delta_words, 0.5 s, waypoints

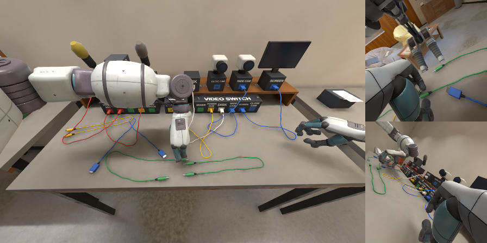R 502 415 318, -40 87 30, -69 -50 52, 9, tips 24 37 133, 26 79 135, 9 54 93. L -18 441 270, 0 100 0, -13 0 99, 12, tips 24 -35 133, 26 -81 136, 8 -54 93. Base. Head 0 45. Camera 479, 0 71 71, 100 0 0

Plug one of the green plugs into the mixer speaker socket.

R left 1 up 1 tipaway 0t500500500i500500500m500500500 L left 2 down 36 near 24 tipaway 0 open 1t501500500i500500500m500500499 B500500500
